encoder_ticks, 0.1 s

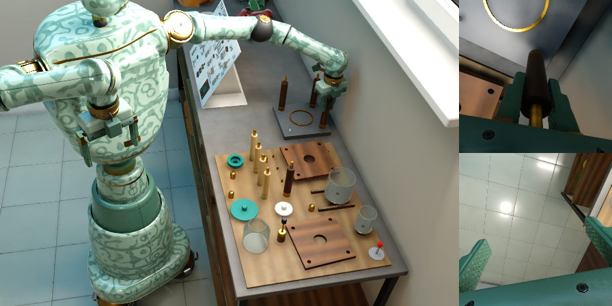R joints 133 37 -102 97 -101 122 -164, 431 -180 489, 0 0 -100, 0 100 0, 110. L joints 49 77 -61 46 119 -86 -23, 335 722 130, 1 0 -100, 22 98 0, 25. Torso joints 400. Base. Camera 1249 -488 1314, -55 45 -70, 61 79 3
3557,2472,889,3147,896,3437,185,110,2603,2926,1357,2567,3407,1072,1790,25,400,0,0,2048

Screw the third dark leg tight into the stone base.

3557,2472,889,3147,897,3437,186,110,2585,2922,1386,2563,3394,1065,1491,15,400,0,0,2048
